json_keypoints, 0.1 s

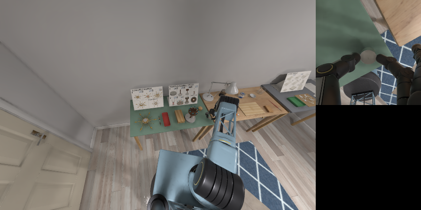R 815 -321 834, 0 -1 -100, -31 -95 0, 33, tips 0 -30 176, 30 100 174, 0 27 178, -30 100 173. Base. Camera 13 217 2009, 60 11 -79, 18 -98 0
{"arm": {"points": [814.6, -320.7, 953.7, 823.0, -296.0, 833.5, 806.5, -346.7, 833.8], "thumb": [0.0, -29.6, 175.7], "index": [30.3, 100.4, 173.5], "middle": [0.0, 27.1, 177.8], "ring": [-30.3, 100.0, 173.2]}, "base": [0.0, 0.0, 0.000]}

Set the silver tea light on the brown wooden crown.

{"arm": {"points": [813.4, -309.3, 988.9, 819.1, -291.4, 868.8, 808.1, -328.6, 869.0], "thumb": [0.0, -24.9, 174.7], "index": [30.3, 99.7, 173.8], "middle": [0.0, 19.6, 176.0], "ring": [-30.3, 99.9, 173.2]}}
